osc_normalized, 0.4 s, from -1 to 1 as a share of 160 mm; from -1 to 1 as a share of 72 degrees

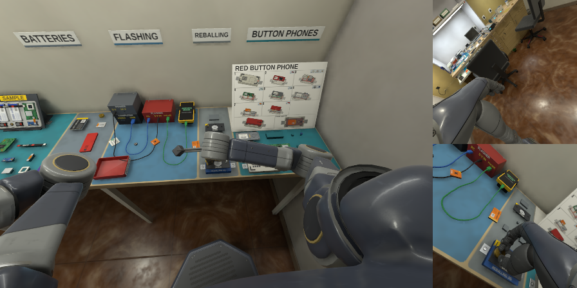R 437 -108 53, -7 2 -100, 97 -23 -7, 8, tips 13 36 123, 23 55 123, 8 63 123, -10 40 60, -21 40 55. L 114 466 251, 2 1 -100, 77 -64 1, 96, tips 15 12 123, 21 -106 124, 4 -106 125, -13 -107 122, -28 -104 102. Base. Head -19 52. Camera 104 -22 590, 59 -20 -78, -32 -95 0

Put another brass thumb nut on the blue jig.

[0.007, -0.010, 0.147, 0.010, -0.056, -0.005, 0.32, 0.007, -0.018, 0.002, 0.000, 0.040, -0.002, -0.010, 0.020, -0.002, 0.001, 0.002, 0.009, -0.003, 0.001, 0.003, 0.001, -0.007, 0.003, 0.000, 0.000, 0.000, -1.00, 0.000, 0.000, 0.000, 0.000, 0.000, 0.000, 0.000, 0.000, 0.000, 0.000, 0.000, 0.000, 0.000, 0.000, 0.000, 0.000, 0.001, -0.001, 0.000, 0.000]
